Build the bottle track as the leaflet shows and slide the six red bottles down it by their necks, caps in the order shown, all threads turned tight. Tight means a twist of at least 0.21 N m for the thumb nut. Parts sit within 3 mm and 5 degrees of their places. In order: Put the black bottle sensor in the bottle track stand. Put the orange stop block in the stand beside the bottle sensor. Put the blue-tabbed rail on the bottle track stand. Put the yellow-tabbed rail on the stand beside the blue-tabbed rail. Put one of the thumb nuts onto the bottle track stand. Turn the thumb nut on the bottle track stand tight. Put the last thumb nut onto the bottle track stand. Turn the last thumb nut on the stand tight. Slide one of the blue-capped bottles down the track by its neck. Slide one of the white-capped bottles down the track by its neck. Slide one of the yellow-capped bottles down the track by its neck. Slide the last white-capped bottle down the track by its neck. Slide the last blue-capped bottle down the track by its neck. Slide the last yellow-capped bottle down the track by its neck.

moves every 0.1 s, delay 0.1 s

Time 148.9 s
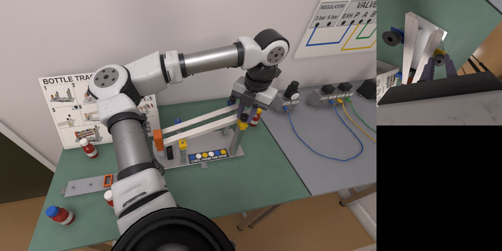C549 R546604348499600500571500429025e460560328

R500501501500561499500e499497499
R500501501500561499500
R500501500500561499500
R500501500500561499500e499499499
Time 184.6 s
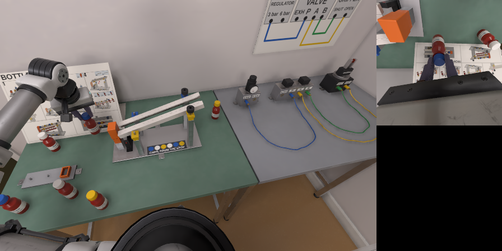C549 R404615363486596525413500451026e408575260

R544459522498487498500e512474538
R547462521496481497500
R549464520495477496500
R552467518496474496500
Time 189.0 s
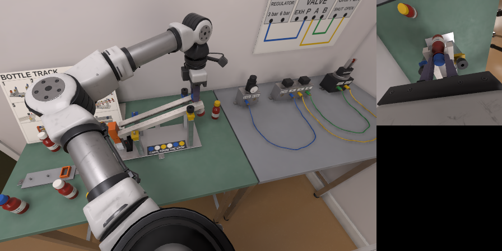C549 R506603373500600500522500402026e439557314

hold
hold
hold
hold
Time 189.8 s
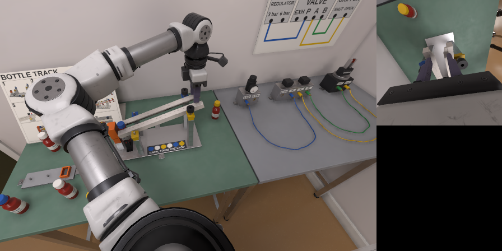C549 R506603373500600500522500402037e439557314

hold
hold
hold
hold
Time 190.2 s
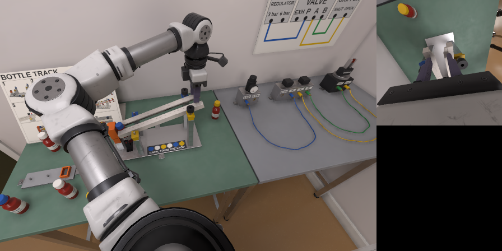C549 R506603373500600500522500402037e439557314

R500490500
R498481499
R492481495
R482488490500500501500
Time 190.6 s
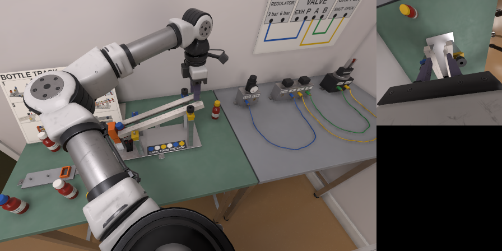C549 R505599373500600500522500402037e440555313

R467493482500500502500
R455496475499501503503
R447500469499501503500
R445504467499501503505
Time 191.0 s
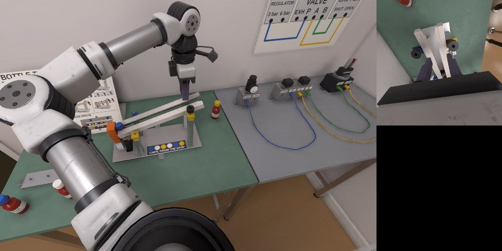C549 R493595366497600500521501402037e431553304

R443509466499501504500e470495449
R444512466498501505500e474491446
R445516465498501505500e477497447
R446518465499501505503e479507448
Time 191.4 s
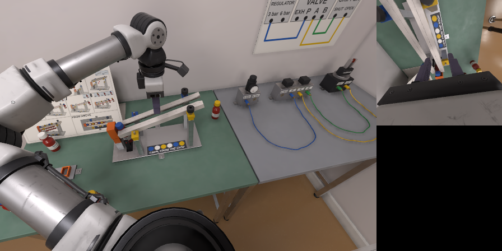C549 R471598352492600499520501402042e419552284

R446521465499501505500
R447522465499501505500
R449524465499501506500
R449525465499501506504
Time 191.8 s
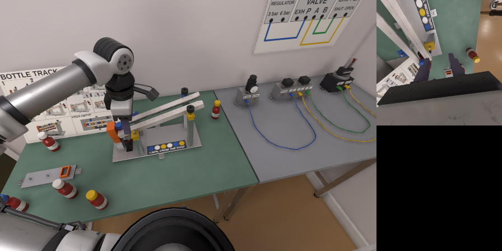C549 R449606337486599498518501402045e411556262

R449525465498501505500
R449525465499500505500
R449523465499500505500
R448520465499501504503
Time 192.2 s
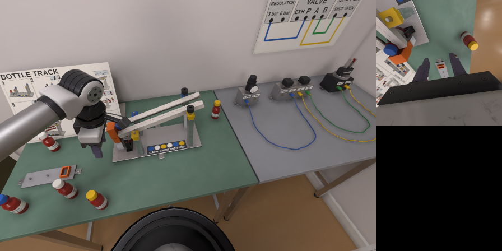C549 R428617323478598497517500401049e409561240

R448516466499501504500
R450513467500501504500
R460509474500500503500
R471505482
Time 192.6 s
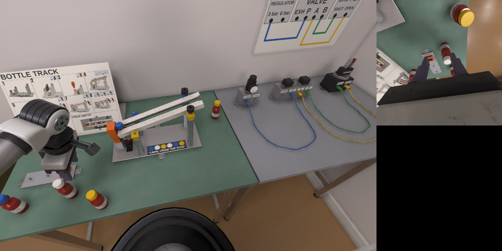C549 R407624308473596496515500401052e412564221

R485502491499500501500
hold
hold
hold
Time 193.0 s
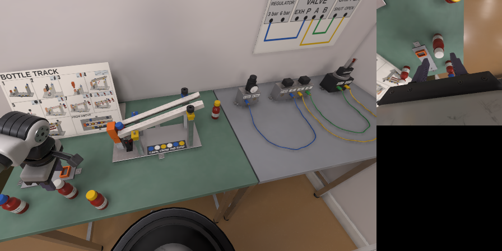C549 R399626303472596495515500401052e414565216

hold
R497506500
R495513500
R494518500
R494518500
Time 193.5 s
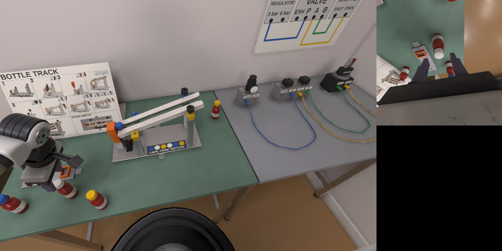C549 R398628303472596495515500401052e413566216

R495516499
R496513500e499511498
R498508500
hold
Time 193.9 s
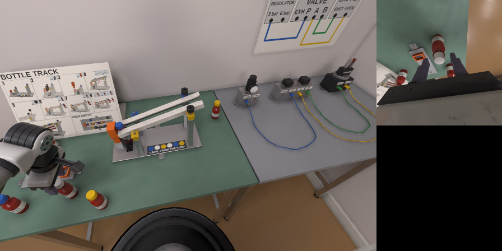C549 R396635303472596495515500401052e413570216

hold
R500499500500500500465
hold
R500500500
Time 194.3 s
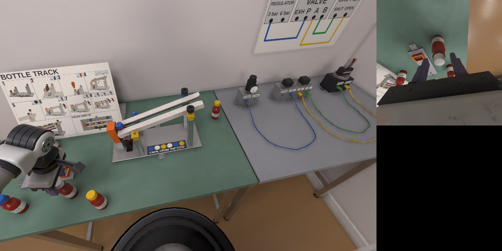C549 R396635303472596495515500401052e413571216

hold
hold
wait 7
R505492501
R511483504
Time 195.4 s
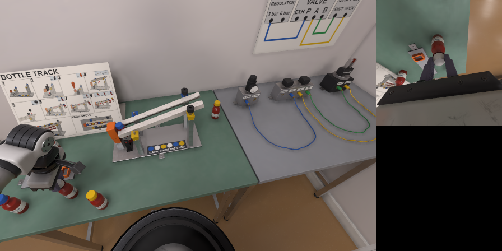C549 R396635303472596495515500401026e413571216

R524478509501500499500
R538478514501499497500
R549478519501499496500
R555478520500499495500
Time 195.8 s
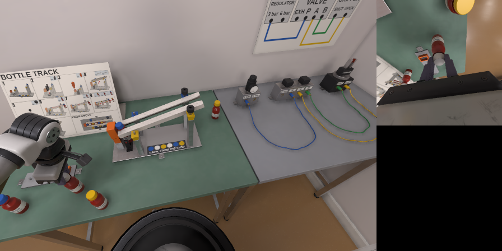C549 R405628307474596496516501401026e412567219

R559478521500499495500
R560479520501499494500e494493536
R561480520501499494500
R561481520501499494500
